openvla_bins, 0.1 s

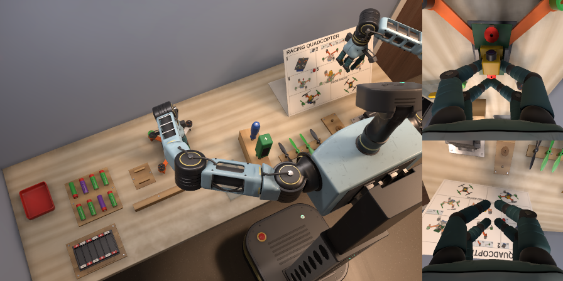R 514 -286 1549, -3 48 88, -84 46 -28, 5, tips 19 -11 131, 19 10 131, -19 10 131, -19 -11 131. L -120 0 1603, 18 42 89, -32 -83 46, 19, tips 18 15 128, 19 -20 130, -19 -8 128, -19 2 128. Base. Camera 1477, 3 -48 -88

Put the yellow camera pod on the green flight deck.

128 128 128 128 128 128 13 128 128 128 128 128 128 128 128 128 128 128 128 128 126 125 128 128 128 9 128 128 128 128 128 128 128 128 128 128 128 128 128 128 128
